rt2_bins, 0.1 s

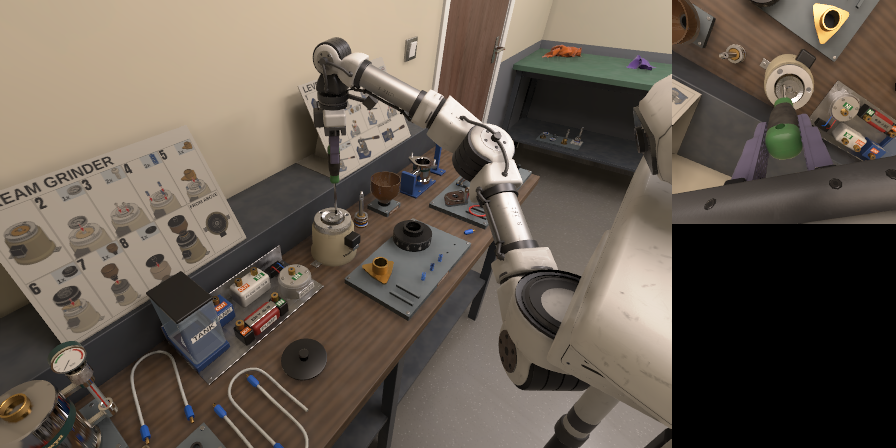R 798 -175 285, 1 1 -100, -71 71 0, 31. Base. Camera 262 440 697, 52 -60 -61, -76 -64 -2

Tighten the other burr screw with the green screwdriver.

0 128 128 128 128 129 84 205 128 128 128
